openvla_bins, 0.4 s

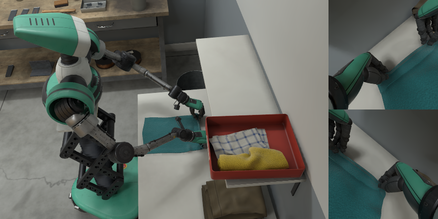R 211 180 1757, 22 55 80, 94 -33 -4, 0, tips 15 36 126, 21 51 126, 3 51 127, -13 47 122, -27 49 109. L 202 48 1871, 23 74 63, -96 8 26, 1, tips 16 -35 126, 22 -51 126, 3 -49 126, -13 -48 122, -28 -49 110. Base. Camera 2241, -6 -67 -74

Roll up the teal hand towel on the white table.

131 122 122 126 132 125 0 128 128 128 128 128 128 128 128 128 128 128 128 128 128 128 131 122 122 130 132 123 1 128 128 128 128 128 128 128 128 128 128 128 128 128 128 128 128 128 128
